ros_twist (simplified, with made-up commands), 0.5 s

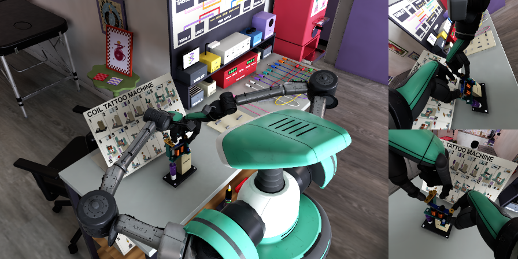R 466 -149 1062, 2 44 -90, 100 4 4, 3, tips 16 33 125, 16 58 126, 7 45 63, -10 43 56, -22 41 51. L 460 -93 1120, 7 -14 -99, -44 88 -16, 16, tips 15 -25 124, 15 -69 125, 6 -44 74, -10 -40 66, -21 -39 59. Base. Camera -223 566 1950, 51 -56 -65, -74 -67 0

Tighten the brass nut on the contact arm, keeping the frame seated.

right_twist: {linear: {x: 0.000, y: 0.000, z: 0.000}, angular: {x: 0.00, y: 0.00, z: 0.00}}
right_gripper: {position: 0.000}
right_thumb: {thumb_x: 0.000, thumb_y: 0.000, thumb_z: 0.000}
right_index: {index_x: 0.000, index_y: 0.000, index_z: 0.000}
right_middle: {middle_x: 0.000, middle_y: 0.000, middle_z: 0.000}
right_ring: {ring_x: 0.000, ring_y: 0.000, ring_z: 0.000}
right_little: {little_x: 0.000, little_y: 0.000, little_z: 0.000}
left_twist: {linear: {x: 0.042, y: 0.033, z: 0.005}, angular: {x: 0.17, y: 0.08, z: -0.07}}
left_gripper: {position: 0.008}
left_thumb: {thumb_x: 0.001, thumb_y: -0.011, thumb_z: -0.002}
left_index: {index_x: 0.001, index_y: 0.012, index_z: -0.002}
left_middle: {middle_x: 0.000, middle_y: 0.002, middle_z: 0.000}
left_ring: {ring_x: 0.000, ring_y: 0.000, ring_z: 0.000}
left_little: {little_x: 0.000, little_y: 0.000, little_z: 0.000}
cmd_vel: {linear: {x: 0.000, y: 0.000}, angular: {z: 0.000}}
